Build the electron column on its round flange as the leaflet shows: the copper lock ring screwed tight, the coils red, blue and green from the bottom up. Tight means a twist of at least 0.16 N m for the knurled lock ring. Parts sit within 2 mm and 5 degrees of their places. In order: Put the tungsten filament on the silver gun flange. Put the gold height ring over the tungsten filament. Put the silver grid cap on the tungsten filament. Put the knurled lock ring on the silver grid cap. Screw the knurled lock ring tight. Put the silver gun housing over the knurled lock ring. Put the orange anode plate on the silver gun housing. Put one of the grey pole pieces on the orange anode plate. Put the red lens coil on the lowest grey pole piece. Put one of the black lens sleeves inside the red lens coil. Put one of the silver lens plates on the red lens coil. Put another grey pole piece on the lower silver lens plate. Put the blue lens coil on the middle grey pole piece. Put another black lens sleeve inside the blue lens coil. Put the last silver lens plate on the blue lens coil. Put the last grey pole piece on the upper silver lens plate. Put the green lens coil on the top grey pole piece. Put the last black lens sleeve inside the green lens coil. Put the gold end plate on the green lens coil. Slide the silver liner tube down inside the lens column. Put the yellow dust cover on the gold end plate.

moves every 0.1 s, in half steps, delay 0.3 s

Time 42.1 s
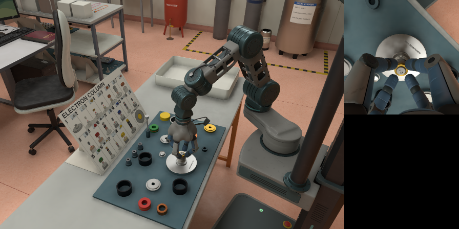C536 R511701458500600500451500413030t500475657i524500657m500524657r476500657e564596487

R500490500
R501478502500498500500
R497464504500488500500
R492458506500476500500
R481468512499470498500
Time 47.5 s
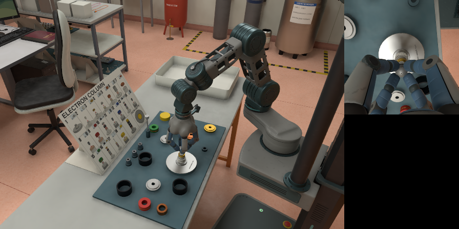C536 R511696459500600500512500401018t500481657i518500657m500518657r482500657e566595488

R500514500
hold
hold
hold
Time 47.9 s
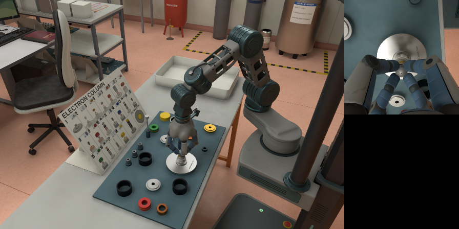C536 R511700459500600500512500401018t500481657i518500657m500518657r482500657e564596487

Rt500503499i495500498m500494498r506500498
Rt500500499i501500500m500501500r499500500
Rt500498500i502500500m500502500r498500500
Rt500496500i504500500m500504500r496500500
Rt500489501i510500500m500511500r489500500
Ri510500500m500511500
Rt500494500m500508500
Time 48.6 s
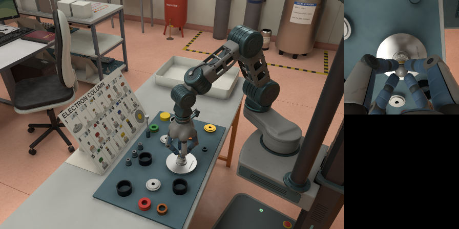C536 R511700459500600500512500401023t500479657i521500657m500520657r479500657e564596487

hold
R500490500500498500500
R500474500500494500500
R498462492498490501500
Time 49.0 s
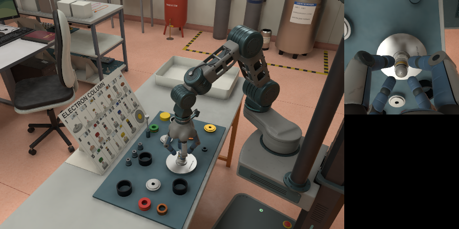C536 R511700459500600500512500401042t500469657i530500657m500531657r470500657e564596487

R494458480500488500500
R484466456500488500500
R476480427500488500500e473516464
R470496407500488500500
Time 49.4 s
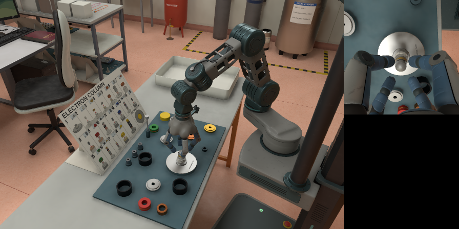C536 R510693457500600500518500402043t500469657i531500657m500531657r469500657e566595487

R470506401500488500500
R466514398500488500500
R466520398500488500500
R469524399498490501500
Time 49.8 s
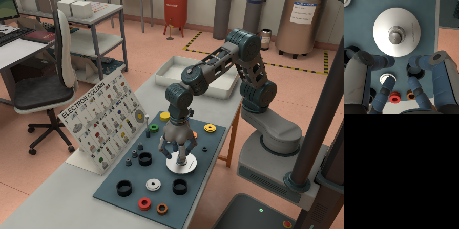C536 R505691440500600500526500403043t500469657i531500657m500531657r469500657e559598478

R470528401498490501500
R470532405499488503500
R470536410499488503500
R477536429498490501500
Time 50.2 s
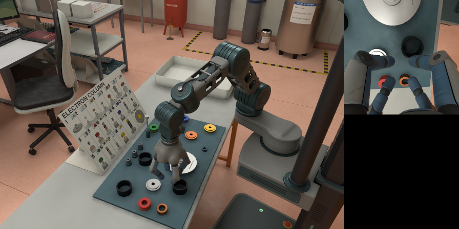C536 R498696419501600500534500406043t500469657i531500657m500531657r469500657e547605463

R485534454498492501500
R493526477499494503500
hold
hold
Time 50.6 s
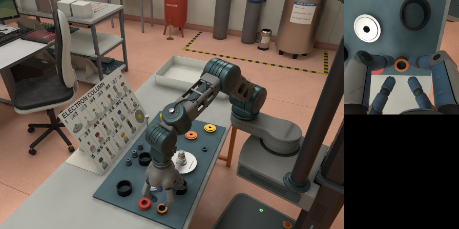C536 R493704404501600500541500409043t500469657i531500657m500531657r469500657e540612451

hold
hold
R500514500
R500528500
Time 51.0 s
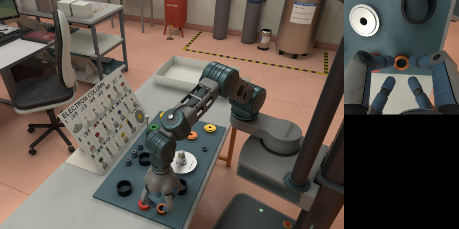C536 R492705403500600500542500409043t500469657i531500657m500531657r469500657e539613450

R498538501
R500538500t500504500i496500500m500495500r505500500
R501534502e493522495
R501524502t500504500m500495500r505500500
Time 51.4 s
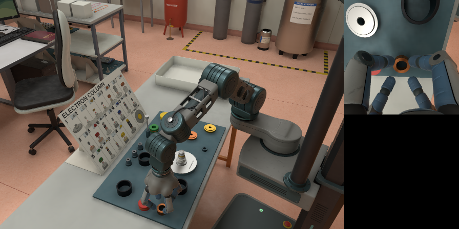C536 R492710403500600500542500409043t500469657i531500657m500531657r469500657e538615449

R501512502t500504500i496500500m500495500r502500500
Rt500499501m500500499r500500499
R500502500t500501500i499500500m500498499r503500499
Rt500504498i495500498m500492497r509500497
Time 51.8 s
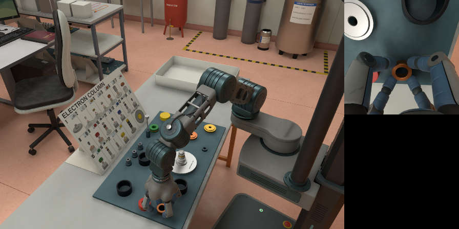C536 R492715403500600500542500409035t500474657i527500657m500527658r473500658e538618449

Rt500508496i490500495m500486495r514500495
Rt500509496i488500494m500486494r514500494
Ri488500495
R501492502m500486494r514500494
R501480506i488500495
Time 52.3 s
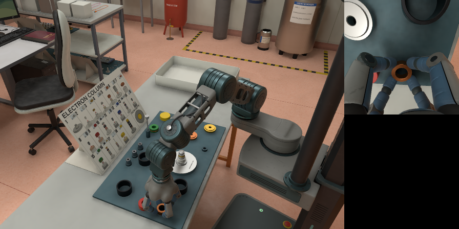C536 R492716403500600500542500409032t500474657i526500657m500526657r474500657e538618449

R506468521m500485494
R516462544i487500495r515500494
R520454566t500509496
R526450581
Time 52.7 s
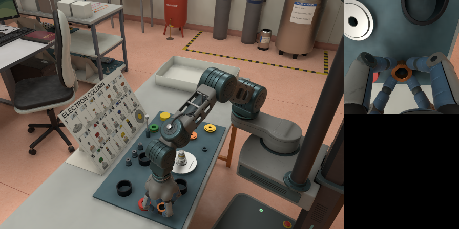C536 R492713403499600500542500409032t500475657i526500656m500526657r474500657e539616451

R529452588
R531454592501500497500
R531456592
R530458595
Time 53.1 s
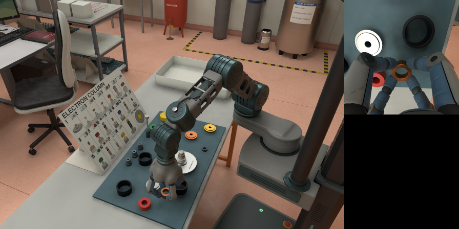C536 R497704418499600500542500409032t500475656i526500657m500525657r475500657e547606463

R531462596
R531466596
R529474593e555482559
R528484585
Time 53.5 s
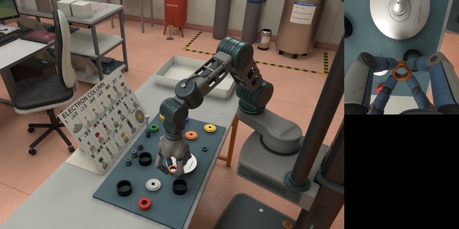C536 R504695437500600499542500409032t500475656i526500657m500525657r475500657e558598478

R522500565i486500494
R512516537
R506520515
hold
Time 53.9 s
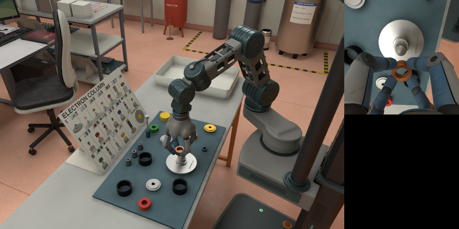C536 R510690455500600499542500409032t500475656i526500657m500525657r475500657e568595488

hold
R500500500
hold
hold
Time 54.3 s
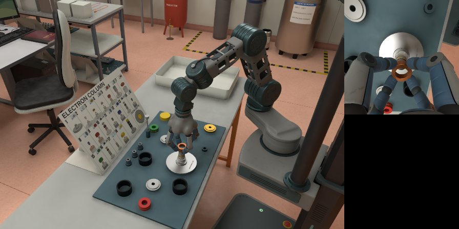C536 R511693459500600500542500409032t500475656i526500657m500525657r475500657e568595489

R498510501
R497520499
R497530499
R500532500
R500528500
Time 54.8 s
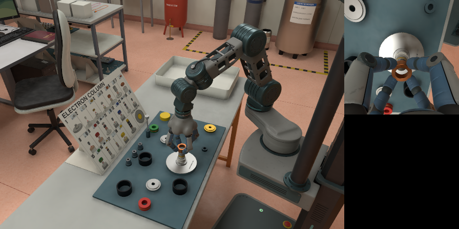C536 R511696459500600500542500409032t500475656i526500657m500525657r475500657e567596488

R500520500
R500510500
hold
hold
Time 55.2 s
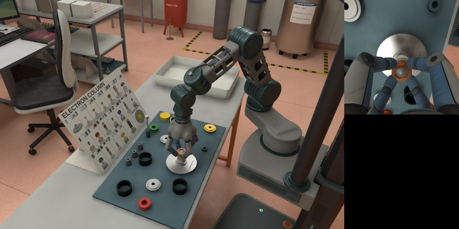C536 R511701459500600500542500409032t500475656i526500657m500525657r475500657e564597487

R500502500500544500500
R498502501500588500500
R498502501500608500500
R498502501500610500500
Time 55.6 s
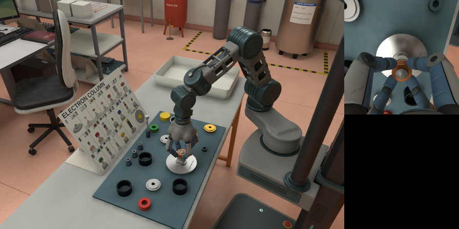C536 R511702459500600500532500405032t500475656i526500657m500525657r475500657e564597487

R498502501500612500500
R498502501500612500500
R498502501500612500500e503504501
R499502503500612500500
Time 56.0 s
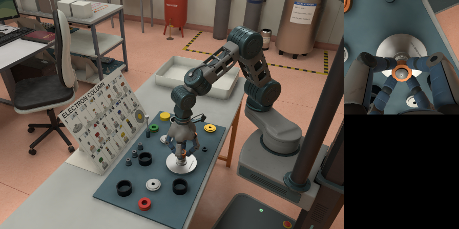C536 R511702459500600500456500410032t500475656i526500657m500525657r475500657e564597487

R499502503500610500500i485499493m501485493r513499494
R501502502499610498500
R501502502499612498500m501485494r513499495
R501502502500612500500e502508499
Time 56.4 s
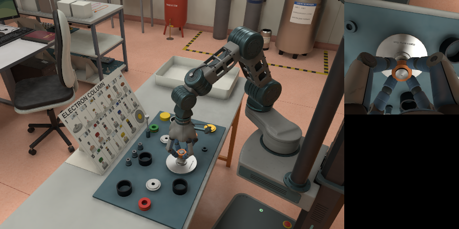C536 R511702459499600500405499469032t500475656i526500657m500525657r475500657e565597487

R501502502500610500500
R501502502500610500500i486499494m501486494r514499494
R501502502499610498500t500508497i485499493m501485493r514499494
R501502502500610500500i485499493m501485493r514499494
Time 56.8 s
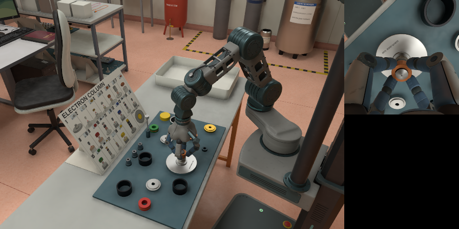C536 R511702459500600500411500546032t500475656i526500657m500525657r475500657e565598487

R501502502498610501500i485499494m501485494r514499495
R500502500498610501500i486499494m501486494r514499495
R500502500500610500500i486499493m501486494r514499494
R500502500500610500500i485499493m501486494r514499494e502506499
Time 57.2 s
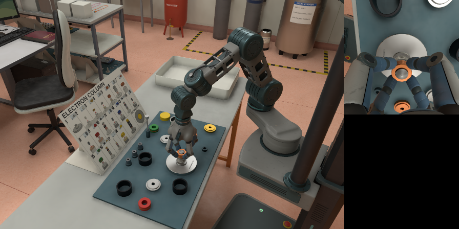C536 R511702459500600500471500596032t500475657i526500657m500525657r475500657e565598487

R500502500500610500500i485499494m501486494r514499494
R500502500500602500500i486499494m501486494r514499494
R500502500500566500500i485499494m501486494r514499494
Ri485499493m501486494r514499494
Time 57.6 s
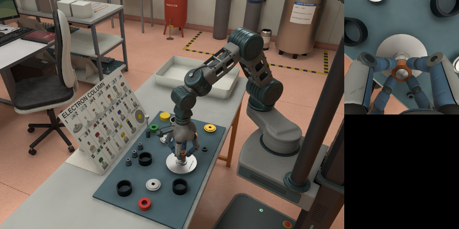C536 R511702459500600500548500588032t500474657i526500657m500525657r475500657e565599487

Ri485499493m501486494r514498494
R500502500500500500500i485498493m501486494r514498494
Ri485498493m502486494r514498494
Ri485498493m502486494r514498494
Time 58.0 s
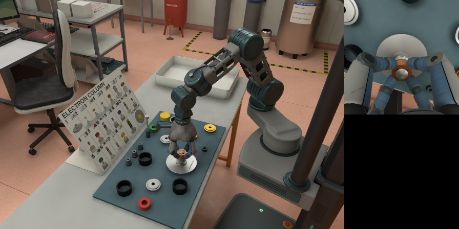C536 R511702459500600500571500570033t500474657i526500657m500526657r475500657e565599487

Rt500504498i492499497m501493497r507499497
Rt500499500i501500500m500499500r501500500
Rt500498500i502500500m500502500r498500500
Rt500496500i504500500m500504500r496500500
Rm500504500r496500500
R500502500m500504500r496500500
Rt500498500i502500500r497500500
Rt500498501m500502500
hold
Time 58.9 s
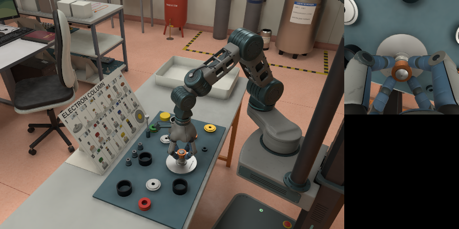C536 R511702459500600500571500570041t500470657i530500657m500530657r470500658e565599487

Ri501500501r499500500
R498502501500476500500
R498502501500432500500
R500500500500400500500
R500498500500388500500
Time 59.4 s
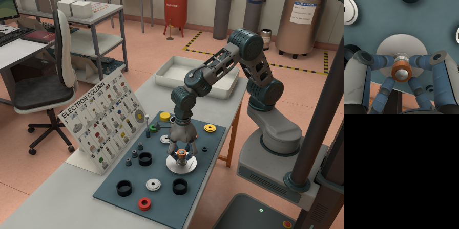C536 R511702459500600500567500574045t500468658i532500657m500532658r468500658e565599487

R500500500500388500500
R500500500500388500500e503502501
R500500500500388500500
R501500502500386500500
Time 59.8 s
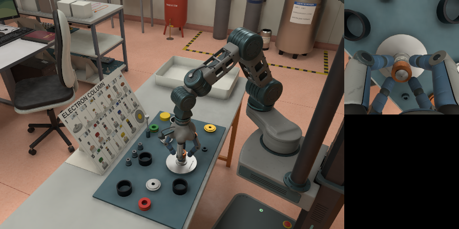C536 R511702459500600500497500600045t500468658i532500658m500532658r468500658e564598487

R500500500500386500500
R500500500500388500500
R500500500500388500500
R500500500500388500500
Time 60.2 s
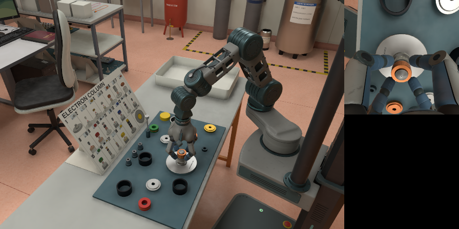C536 R511702459500600500425500566045t500468658i532500658m500532658r468500658e565598487

R500500500500388500500
R500500500500388500500e503502501
R500500500500386500500
R502500499500386500500
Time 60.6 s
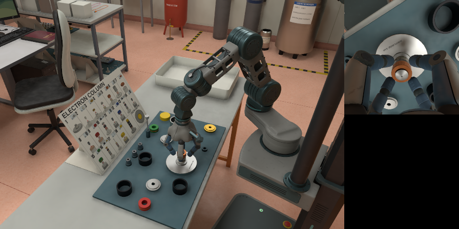C536 R511702459500600500400500492045t500468658i532500658m500532658r468500658e564597487

R499500498500388500500
R500500500501388502500
R500500500501388502500
R500500500500388500500
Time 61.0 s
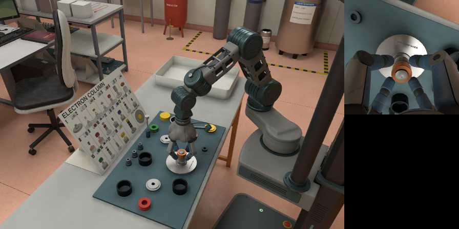C536 R511702459500600499438500422045t500468658i532500658m500532658r468500658e564597487

R500500500502388499500
R501500502500386500500e500504500
R502498499501386502500
R500498500501388502500
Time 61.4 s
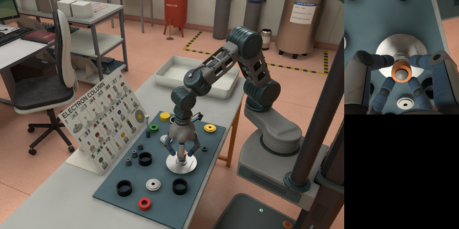C536 R511703459500600500514500401045t500468658i532500658m500532658r468500658e564597487

R499500498500388500500
R498500501500388500500
R501500502500412500500
R502500499500454500500
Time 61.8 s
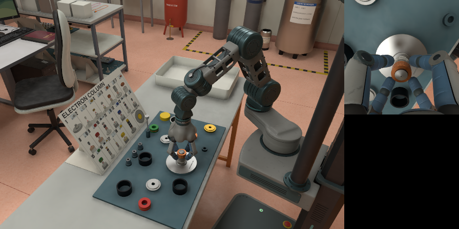C536 R511702459500600500582500442045t500468658i532500658m500532658r468500658e564597487

hold
hold
Rt500505500i494500500m500495500r505500500
hold
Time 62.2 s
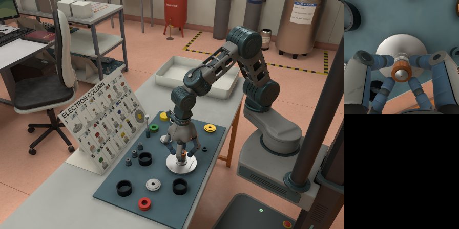C536 R511702459500600500598500480045t500468658i532500658m500532658r468500658e564597487

Rt500505500i494500500m500495500r505500500
Rt500505500i494500500m500495500r506500500
Rt500506500i499500500m500495500r505500500
Rt500502499i496500498m500497499r503500499
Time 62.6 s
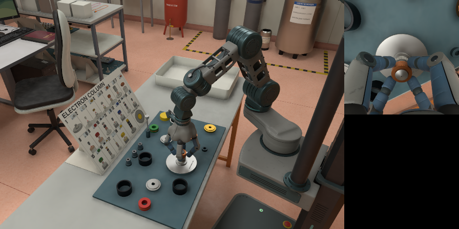C536 R511702459500600500598500479036t500473658i527500658m500528658r472500658e564597487

Rt500505497i490500495m500492496r508500496
Rt500507496i486500494m500488494r511500494
R500500500500524500500i488500495m500489495r511500495
R500498500500568500500
R500498500500600500500m500490496e505506502
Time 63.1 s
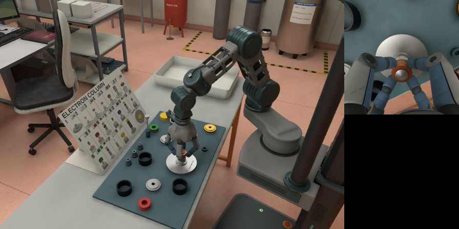C536 R511702459500600500598500479033t500474658i526500658m500526657r474500658e564597487

R500498500500612500500t500508497i487500495m500488495r512500495
R500498500500614500500t500509496i485500493m500487494r513500494
R500500500500612500500t500510496i484500493m500485493r515500493
R500498500500612500500
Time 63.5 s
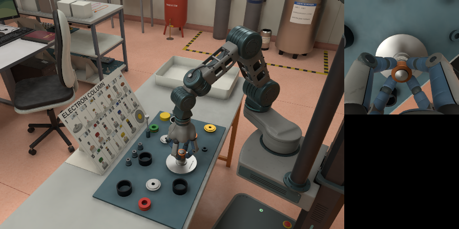C536 R511703459500600500575500434032t500474657i526500658m500525657r475500657e564597487

R500498500500614500500
R500498500500614500500
R500498500500612500500
R500498500500612500500e505504502
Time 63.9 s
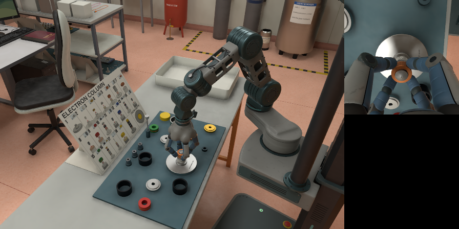C536 R511703459500600500504500400032t500475657i525500657m500525657r475500657e564597487

R500498500500614500500
R500498500500614500500
R500498500500612500500
R500498500498612501500
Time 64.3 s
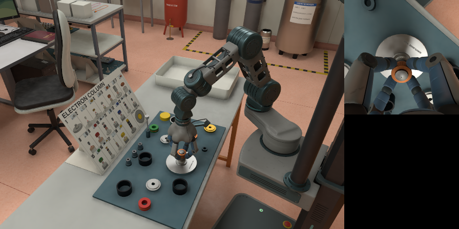C536 R511703459500600500430500429032t500475657i525500657m500525657r475500657e564598487

R500498500498614501500
R500498500500614500500
R500498500500612500500e502508499
R500498500500612500500
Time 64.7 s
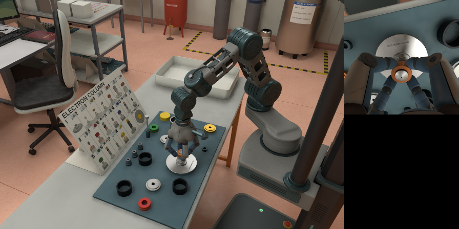C536 R511703459500600500400500502031t500475657i525500657m500525657r475500657e564598487

R500498500498614501500
R500498500500614500500
R500498500500612500500
R500498500500612500500
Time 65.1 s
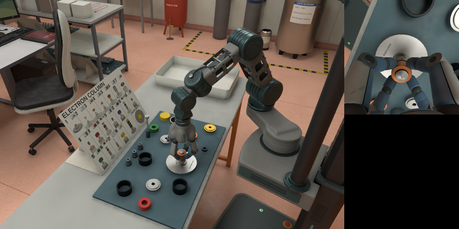C536 R511703459500600500433500574031t500475657i525500657m500525657r475500657e565598487

R500498500498614501500
R500498500500614500500
R500498500500612500500e505504502
R500498500500588500500
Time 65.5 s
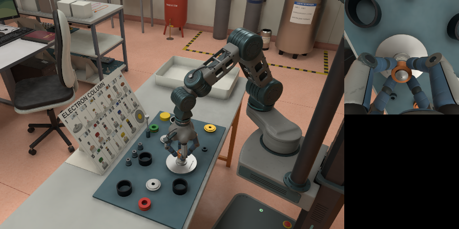C536 R511703459500600500508500600031t500475657i525500657m500525657r475500657e565598487

R500496500500546500500
hold
Rt500508497i486500495m501488495r513500495
Rt500506498i489500496m501490496r510500496
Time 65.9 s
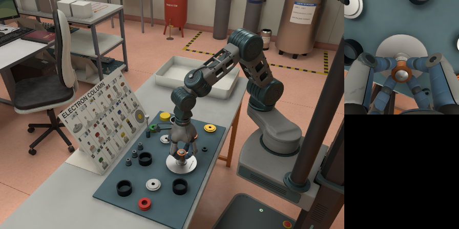C536 R511703459500600500570500571032t500475657i525500657m500525657r475500657e565599487

hold
R500498500t500507497
hold
R500496500
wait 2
Rt500503499i494500498m500495498r505500498
Rt500499500i500500499m500499500r499500500
Rt500498500i502500500m500502500r498500500
Rt500496500i504500500m500504500r496500500
hold
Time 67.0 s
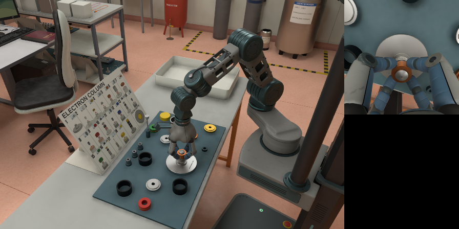C536 R511703459500600500571500570033t500474657i526500658m500526657r474500657e565599487

Ri504500500
Rt500499500i502500500
Rm500501500
R500500500500476500500
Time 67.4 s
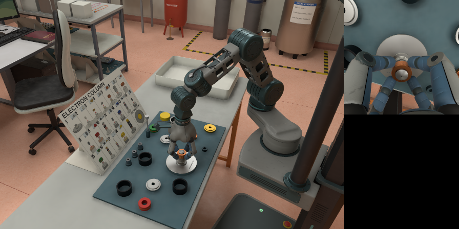C536 R511702459500600500571500570041t500470658i530500658m500530658r470500658e565599487

R500500500500434500500
R500500500500400500500
R500500500500388500500
R500500500500386500500
